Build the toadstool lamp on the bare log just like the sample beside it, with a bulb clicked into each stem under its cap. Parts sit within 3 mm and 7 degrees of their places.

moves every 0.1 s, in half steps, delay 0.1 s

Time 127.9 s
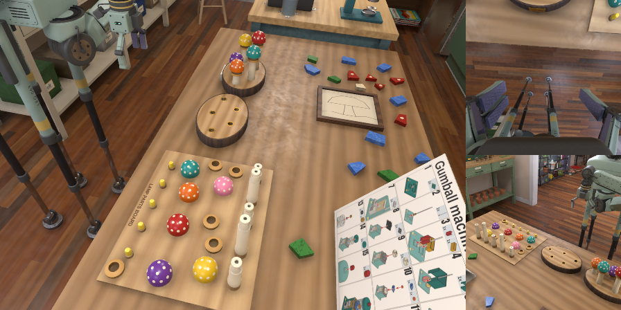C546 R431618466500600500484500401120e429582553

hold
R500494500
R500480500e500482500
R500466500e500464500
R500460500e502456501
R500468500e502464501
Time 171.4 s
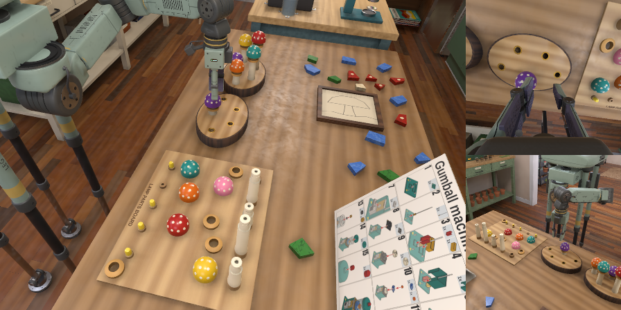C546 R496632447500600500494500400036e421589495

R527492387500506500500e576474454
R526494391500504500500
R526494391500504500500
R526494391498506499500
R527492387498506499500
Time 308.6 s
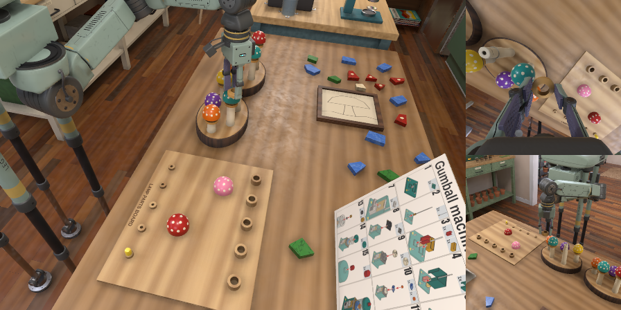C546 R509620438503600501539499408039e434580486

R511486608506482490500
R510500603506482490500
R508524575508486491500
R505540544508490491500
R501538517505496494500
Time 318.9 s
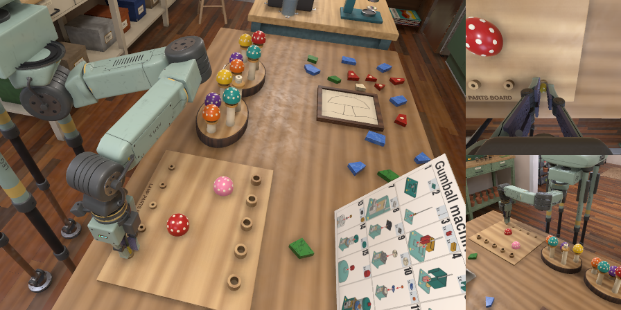C546 R450661333500600500478500402011e480592418

R514436530500496500500
R526432556500494500500
R537442581500494500500
R545456596502492501500
R547466600502492501500
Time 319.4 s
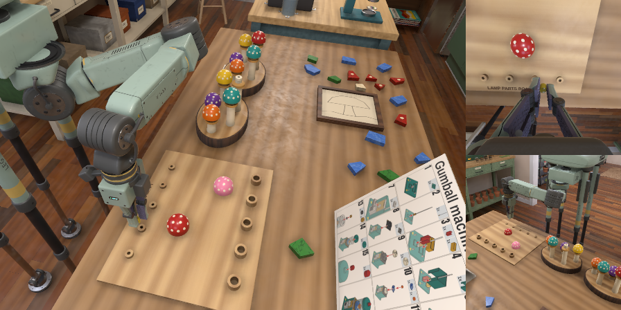C546 R456645347500600499483499402011e477587432

R548470601503492500500
R547472600503494500500
R547474602502492501500
R547474602500492500500
R549474604501492498500
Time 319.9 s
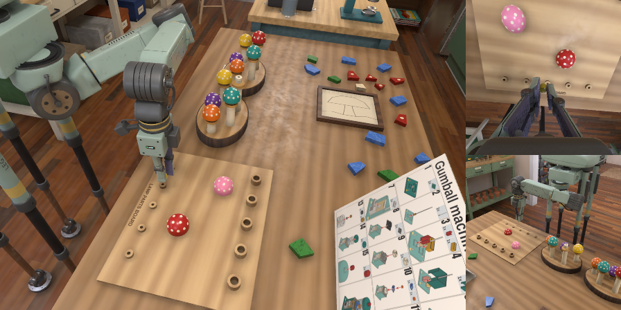C546 R469638373500600499490499401011e466589460

R547474600503494500500e441502570
R548474601502492501500e427478564
R549472604502492501500e424478562
R549472604501492498500e432490553
R547474600501494498500e434478541
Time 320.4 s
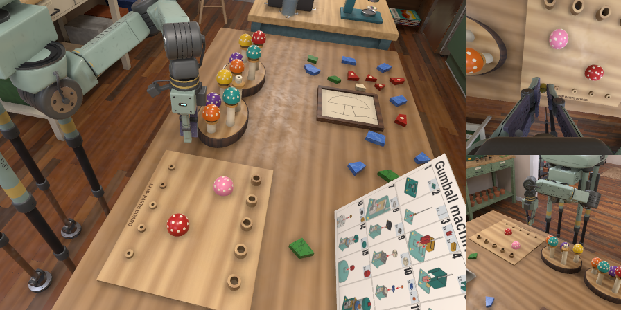C546 R481630399499600499496499400011e448589480

R550472602501492498500e436478535
R547472600501492498500e451490527
R548474601500492500500
R548474601502492501500e470498517
R548474601503492500500e464474509
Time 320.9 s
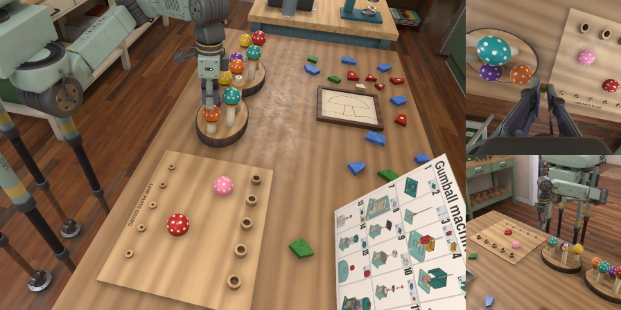C546 R493623426500600499503499400011e434587489

R547474600503494500500e469470503
R548472601501494498500e480482502
R550474602501492498500
R550480602501492498500
R547488597501492498500
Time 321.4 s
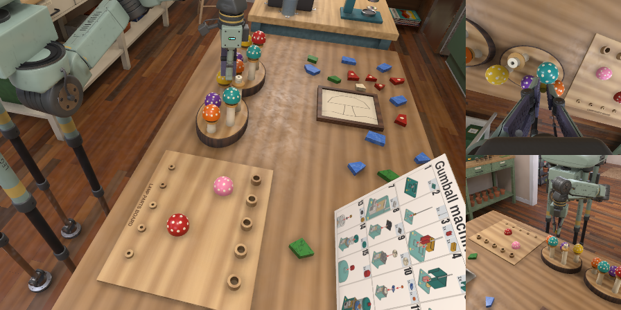C546 R506616452500600499510499400011e429583490

R538508576
R526524550503496500500
R515528526503498500500
R506520508
hold
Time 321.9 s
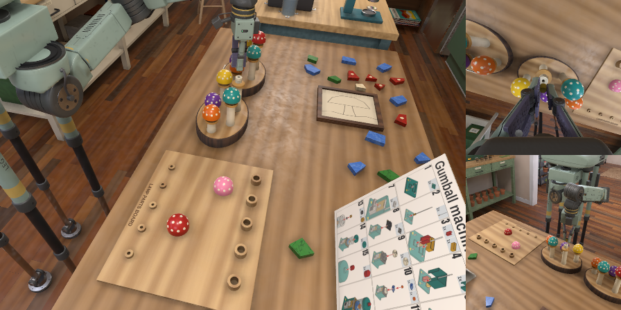C546 R513620467499600500513500401011e430586490

hold
hold
R500502500
hold
hold
hold
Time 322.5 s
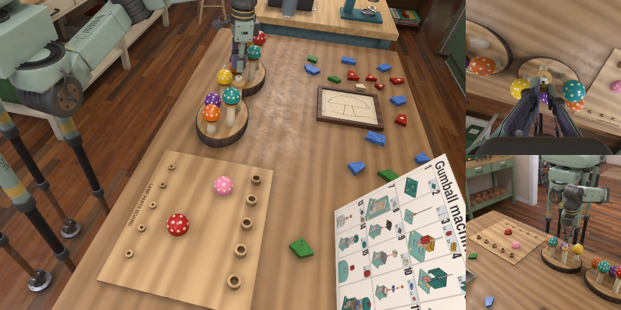C546 R513620467500600500513500401011e430586491

R498508499
R498514499
R500518500
R500518500
R500522500
R500524500
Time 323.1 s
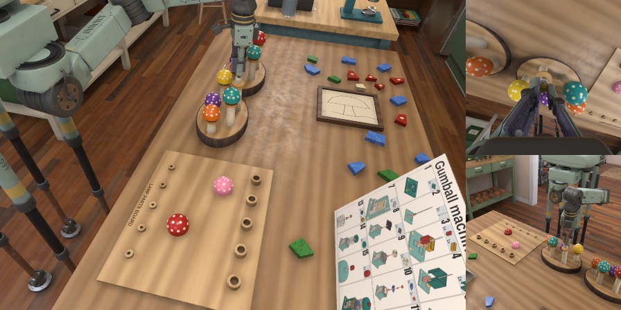C546 R513624467500600500513500401011e430588492

R500528500
R500540500
R502542501
R502536501
R500514500
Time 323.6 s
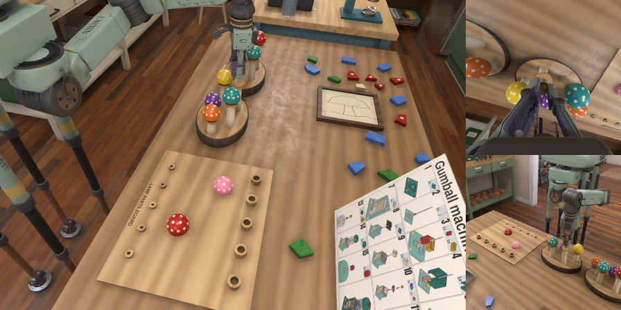C546 R513626467501600500513500401011e429590492

R500496500
R500492500
R498490499
hold
R500498500
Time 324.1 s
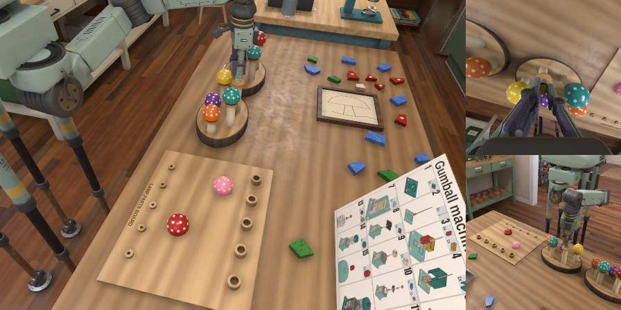C546 R513625467500600500513500401011e430589492

hold
R500500500500500500510
hold
hold
hold
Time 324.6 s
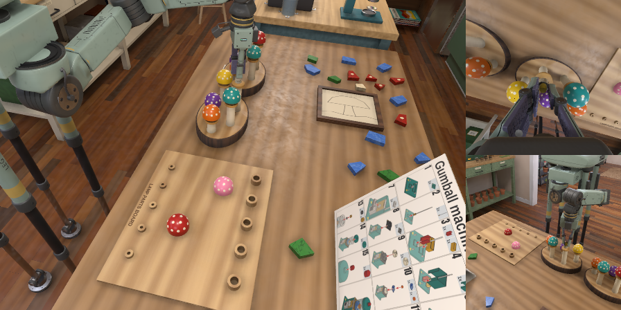C546 R513625467500600500513500401020e429589492

hold
hold
R500488500500500500540
R500472497500500500540
R494456482500502500540
R487450460500504500540
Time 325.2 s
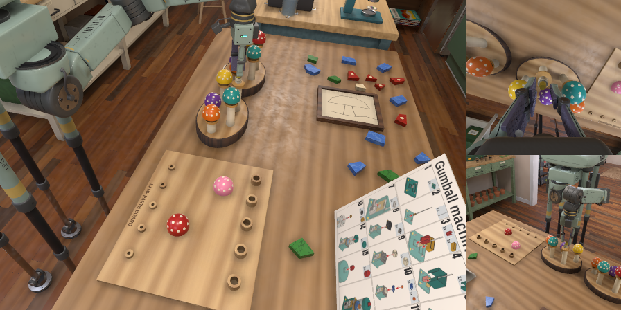C546 R513621466500600500513500401028e430588491

R477466431500506500538
R469490403500508500500
R467514394500510500500e506490492
R465524392499510502500
R465528392499508502500
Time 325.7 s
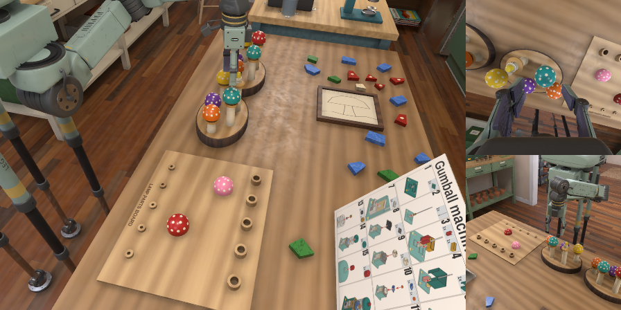C546 R506617446501600501507501400070e431583489

R465530392499508502500
R466528395499510502500
R466528395499510502500
R467528394497510500500e539494473
R467530394498508499500e541490467
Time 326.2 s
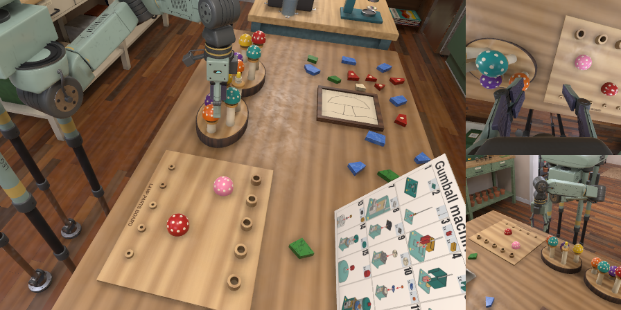C546 R497624418500600501499501400070e438582485

R466530395498508499500e545490462
R467528396499508502500e550492456
R465528392499510502500
R465528392499510502500e566514443
R467528396498510499500e569528440
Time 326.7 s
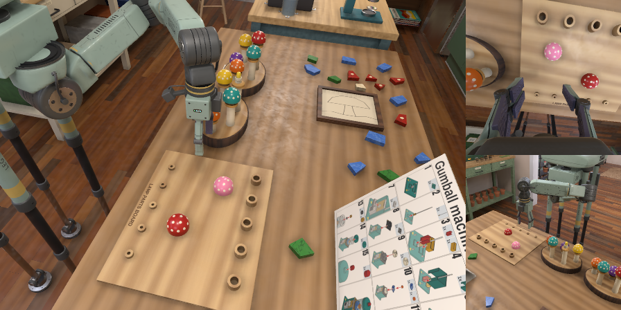C546 R488632390500600501491501400070e450580474

R467528399497508500500e564520434
R467532396497508500500
R467536399500508500500
R469546403500510500500
R473556414498510499500
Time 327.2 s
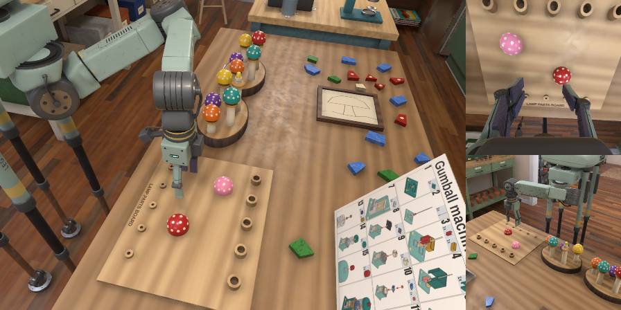C546 R479641363500600501483501401070e466583455

R481560442497506500500
R489556467497504500500
R498540487
R500522497
hold
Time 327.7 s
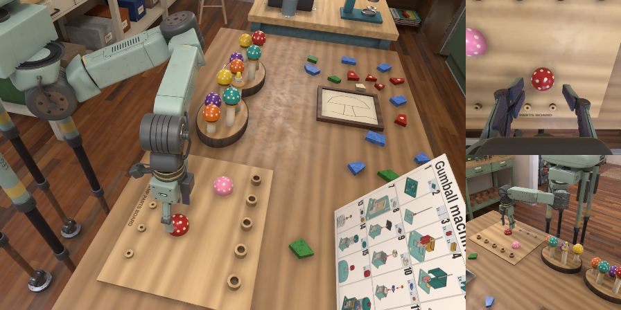C546 R476654352500600500479500402070e474588443

hold
hold
R500500500
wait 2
R500526500500500500493
R500552500
